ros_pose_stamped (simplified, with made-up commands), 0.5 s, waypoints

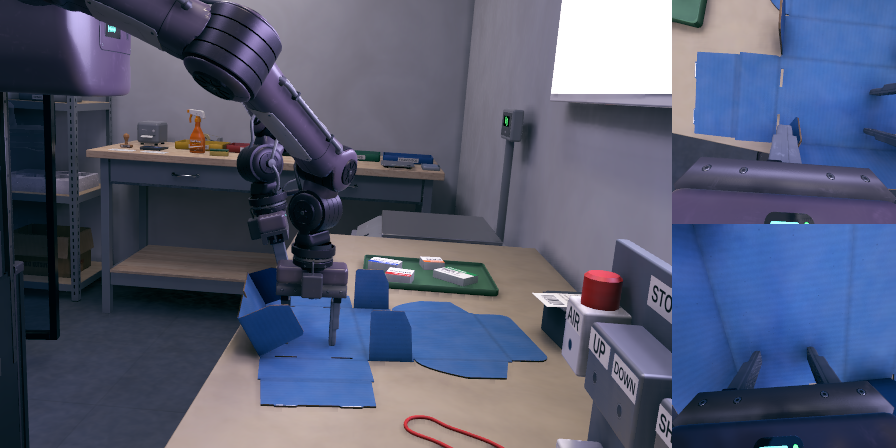R 450 -54 15, 0 -1 -100, 100 1 0, 64. L 403 114 70, 26 1 -97, 4 -100 0, 0. Base. Camera 440 -1073 408, 4 98 -20, 100 -3 6
right_pose: {position: {x: 0.4505, y: -0.0544, z: 0.0147}, orientation: {x: 0.705, y: 0.709, z: -0.002, w: 0.002}}
right_gripper: {position: 0.0643}
left_pose: {position: {x: 0.4026, y: 0.1142, z: 0.0702}, orientation: {x: -0.991, y: -0.020, z: -0.130, w: 0.001}}
left_gripper: {position: 0.0000}
base: {forward: 0.0000, left: 0.0000, turn_left: 0.000}

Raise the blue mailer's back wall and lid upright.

right_pose: {position: {x: 0.4513, y: -0.0548, z: 0.0003}, orientation: {x: 0.702, y: 0.712, z: -0.002, w: 0.002}}
left_pose: {position: {x: 0.4900, y: 0.1548, z: 0.0680}, orientation: {x: -0.991, y: -0.020, z: -0.129, w: 0.000}}
